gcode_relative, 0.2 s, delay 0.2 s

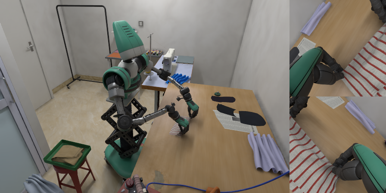R 523 -144 834, 1 1 -100, 99 15 1, 0, tips 16 42 125, 20 56 127, 5 52 126, -12 47 121, -28 49 110. L 562 52 835, 0 -1 -100, -89 46 0, 0, tips 15 -37 126, 20 -51 126, 6 -50 127, -13 -47 122, -27 -49 110. Base. Camera 616 -1192 1731, -30 81 -51, 94 34 -1

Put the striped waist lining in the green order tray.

T1 G91 G1 X-0.3 Y0.1 Z0.9
T2 G91 G1 X-0.3 Y0.3 Z1.2
